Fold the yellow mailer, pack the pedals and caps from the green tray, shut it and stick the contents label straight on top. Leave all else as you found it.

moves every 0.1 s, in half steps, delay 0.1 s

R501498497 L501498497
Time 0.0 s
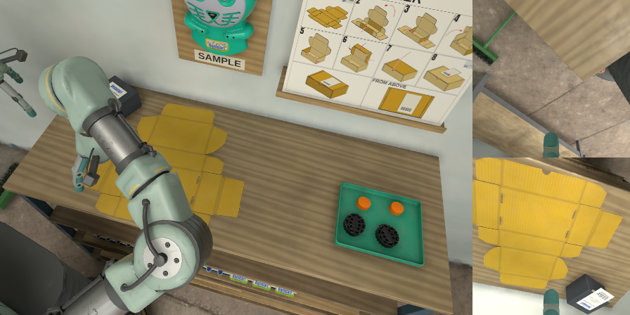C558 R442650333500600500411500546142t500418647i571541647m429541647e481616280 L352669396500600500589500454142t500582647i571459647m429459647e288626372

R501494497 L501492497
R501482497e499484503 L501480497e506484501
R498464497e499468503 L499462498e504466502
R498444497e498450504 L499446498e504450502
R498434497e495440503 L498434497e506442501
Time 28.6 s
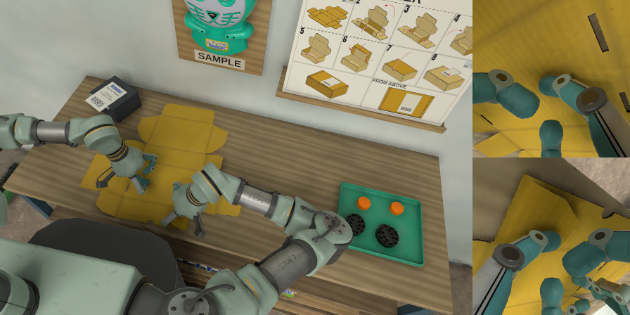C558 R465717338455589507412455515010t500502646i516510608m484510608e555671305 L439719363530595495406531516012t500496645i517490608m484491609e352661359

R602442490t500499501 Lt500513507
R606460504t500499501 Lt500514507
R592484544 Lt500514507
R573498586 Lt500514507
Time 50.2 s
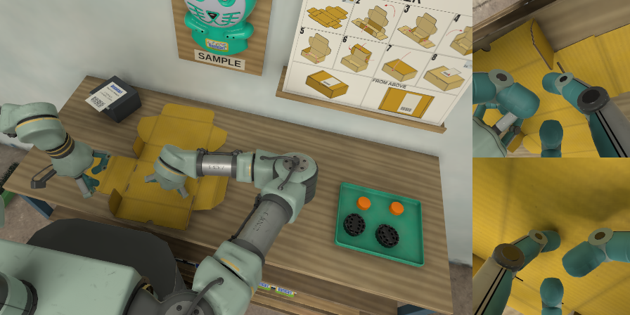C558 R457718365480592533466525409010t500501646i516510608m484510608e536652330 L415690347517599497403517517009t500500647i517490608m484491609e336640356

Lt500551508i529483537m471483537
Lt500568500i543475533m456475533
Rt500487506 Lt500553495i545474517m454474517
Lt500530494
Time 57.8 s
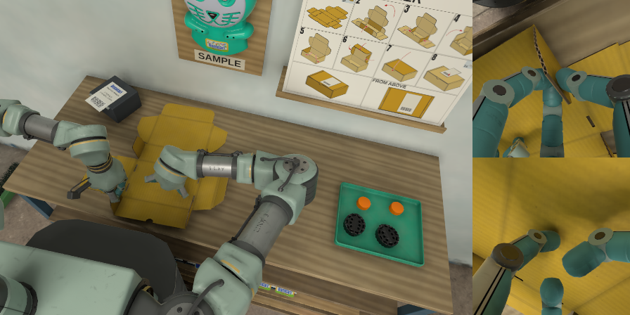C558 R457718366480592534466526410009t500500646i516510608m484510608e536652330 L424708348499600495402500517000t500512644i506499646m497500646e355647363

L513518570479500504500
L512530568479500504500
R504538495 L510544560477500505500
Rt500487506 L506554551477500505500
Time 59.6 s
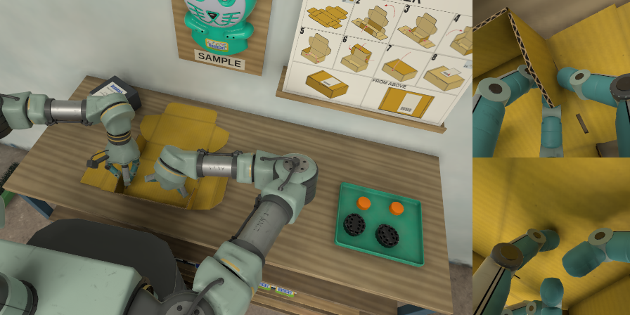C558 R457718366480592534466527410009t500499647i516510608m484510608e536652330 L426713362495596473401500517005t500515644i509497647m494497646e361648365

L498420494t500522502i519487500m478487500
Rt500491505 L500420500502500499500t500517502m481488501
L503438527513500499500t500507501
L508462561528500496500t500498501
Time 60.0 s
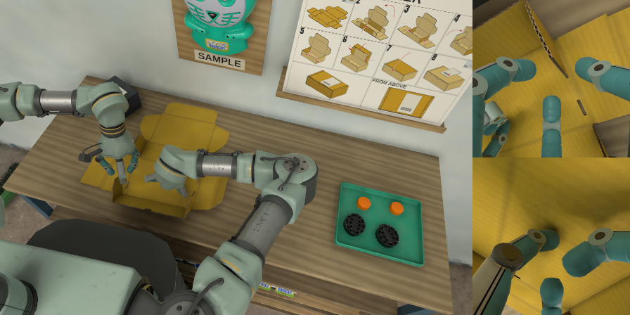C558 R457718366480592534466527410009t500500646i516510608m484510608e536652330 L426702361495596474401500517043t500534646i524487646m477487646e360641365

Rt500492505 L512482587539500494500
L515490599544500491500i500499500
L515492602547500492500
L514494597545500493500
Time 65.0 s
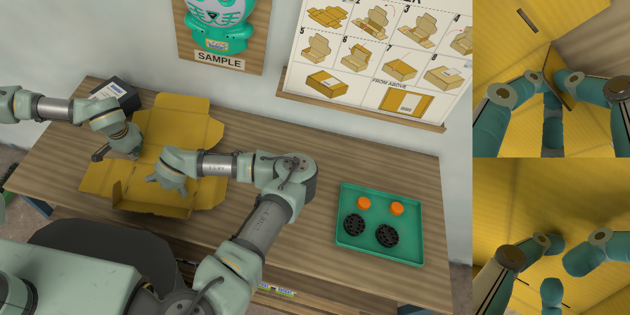C558 R457719366480592534466526409013t500505643i516510608m484510608e536652330 L430708381506597523402501521000t500510644i502498646m493498646e357643364

Rt500484509 L488558451501498502500
Rt500484509 L490556469t500477485i466522464
Rt500484509 L492544484498498501500m537519465
Rt500484509 L493528497498500501500
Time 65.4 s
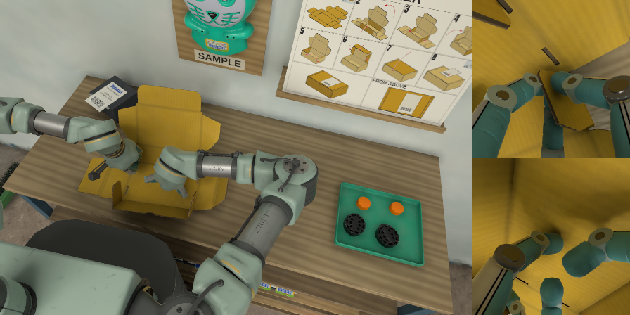C558 R457718365480592534466526409011t500503644i516510608m484510608e536652330 L429714373506596526402500521000t500508642i500496646m491498647e357648364

Rt500484509
Rt500483509 L494516506
hold
hold
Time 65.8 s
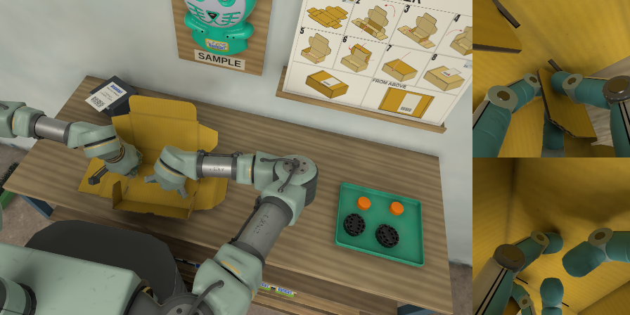C558 R457718365480592534466526409011t500503644i516510608m484510608e536652330 L429715372506596526402500521000t500508642i500496646m491498647e356648363

Rt500482509
Rt500481509 L495512508t500486492i478516480m525513481
L496504512t500498499i496503498m505503498
Rt500481509 L496494517t500501500i501500500m499500500
Rt500481510 L498486520t500503500i502500500m499499500
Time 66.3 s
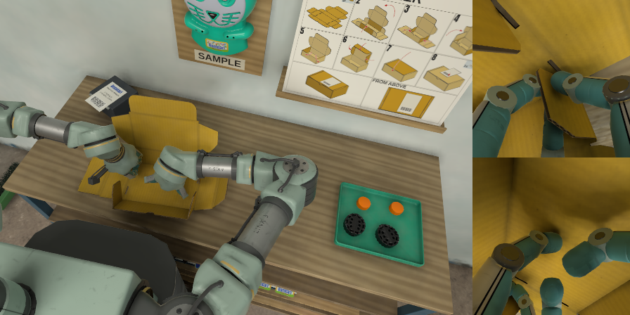C558 R457718365480592534467526409011t500502644i516510608m484510608e536652330 L429715373506596526402500521001t500509642i500494647m489496648e356648363

Rt500480510 L501472516t500503500i503500499m498499499
L502450511t500507501i508497500m495497499
Rt500478511 L503428508t500519503i520491500m487491499
Rt500477511 L502418506t500527503i526487500m482487499
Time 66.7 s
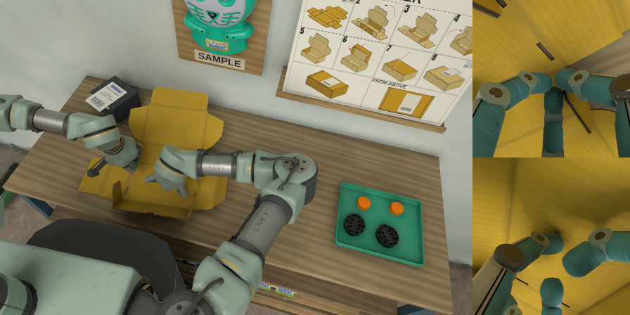C558 R457718366480592533466525409012t500504644i516510608m484510608e536652330 L429710375505597525402500521010t500515643i506493646m486495647e356645364

Rt500477511 L489420509493506497500t500532502i529486500m478485499
Rt500477511 L460436516478522488500t500530501i528486500m476485500
Rt500477511 L431450522463538479500t500528501i527486500m475485500
Rt500476511 L410462526451550472500t500525500i526486500m475485500
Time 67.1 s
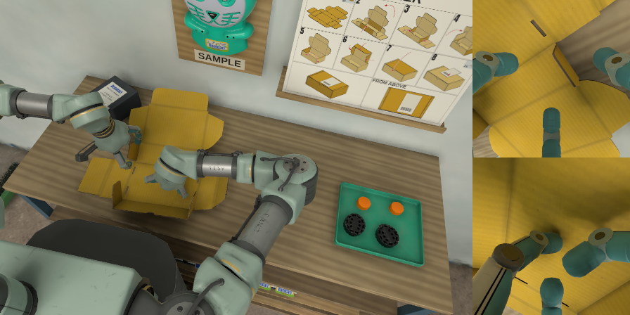C558 R457718365480592533467525409011t500503644i516510608m484510608e536652330 L425697377510598518404505527078t500552647i538477647m461478647e352637363

L412468522455554467500t500526500i525486500m476486500
Rt500476511 L433482514470554460500t500517500i521488500m480488500
Rt500476511 L461498501491550451500i513493499m487493499
Rt500475511 L485514488511546446500
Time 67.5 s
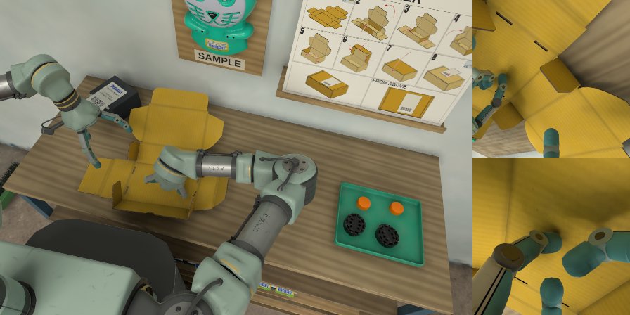C558 R457718365480592533466525409011t500502644i516510608m484510608e536652330 L412692379532594488421533551142t500581647i568460647m432461647e333638355

L500524481524542440500
L509530477530542439500
Rt500475511 L511532479530540436500
L513532480530540436500
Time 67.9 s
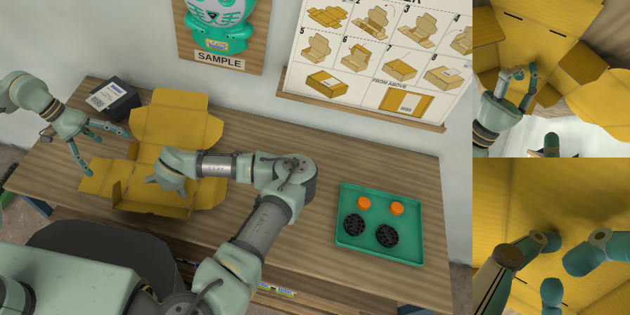C558 R457718365480592533467525409010t500502645i516510608m484510608e536652330 L412695376560579487453548574142t500582647i571459647m429459646e321649345

Rt500475511 L511530484530536439500
L510526486526530451500
L506518491518522465500
hold
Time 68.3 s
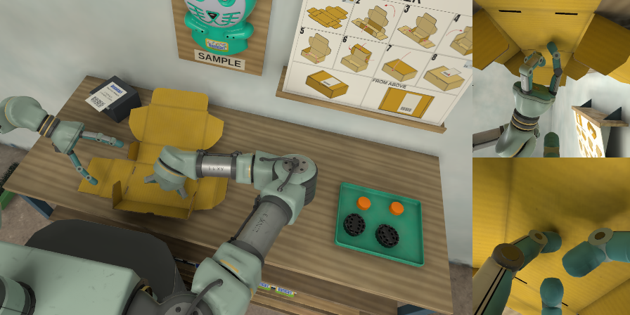C558 R457718365480592533467525409010t500502645i516510608m484510608e536652330 L415700373581557484486544589142t500582647i571459647m429459646e316660336

Rt500475511
hold
Rt500474511 L503500501500500500500
hold
L500496500497494507500t500494499i494503500m507503500
R504536500 L496484500487478525500t500488499i489506500m511506500
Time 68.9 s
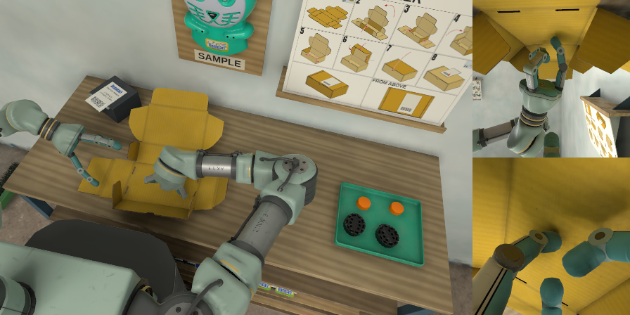C558 R457718365480592533467525409010t500502645i516510608m484510608e536652330 L415700372583553483492542590142t500582647i571459647m429459646e316663335

R506534498 L492474503480460543500i490506500m511506500
L492466503476450555500t500491500i491505500m510506500
L492466503475448558500t500493500i490505500m510506500
Rt500474510 L490466504475446558500i490505500m510506500
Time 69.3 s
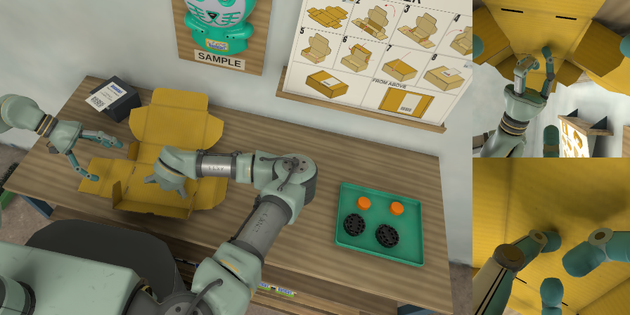C558 R457718365480592533467525409010t500501646i516510608m484510608e536652330 L413697373573568491467546582121t500569646i559466647m441466647e314656336

L492468505475446558500t500495500i490505500m510506500
L492468505475446558500t500494500i490506500m510506500
R506534501 L493468507475448558500t500492500i490506500m510506500e566428563
L494468506474448559500t500491500i490506500m510506500
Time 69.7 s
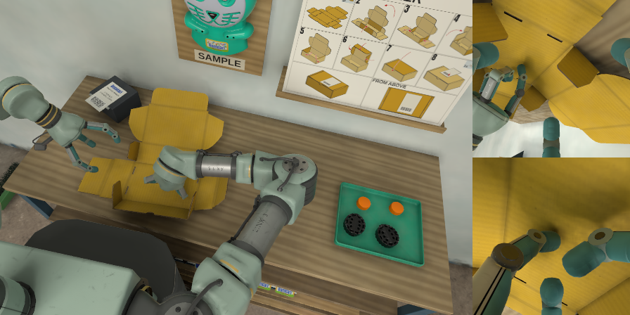C558 R457718365480592533467525409009t500501645i516510608m484510608e536652330 L410692373543590499424536555095t500561647i546473647m455474647e323642347

L497472507478454552500t500491500i490506500m510506500
L503482505487468536500t500491500i490506500m511506500
L509494506497482518500t500491500i490506500m510505500
Rt500475511 L513502506t500489500i495503500m505502500
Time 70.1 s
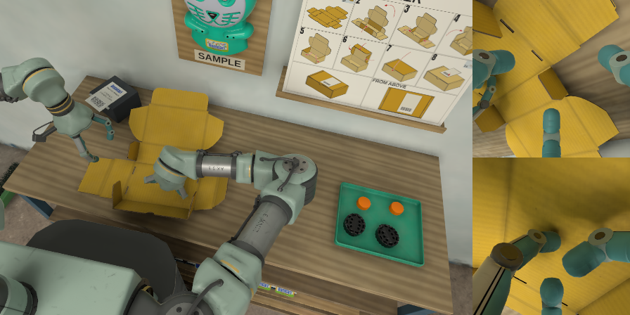C558 R457718365480592533467525409010t500501645i516510608m484510608e536652330 L409688374518598496407518531072t500551647i536479647m465480647e332634354

L515504505504496502500t500488500i495503500m504502500
L518504505504496502500t500488500
L518504505505496504500t500495499i491505498m509505498
L516504507505496504500t500499500i499501500m501501500
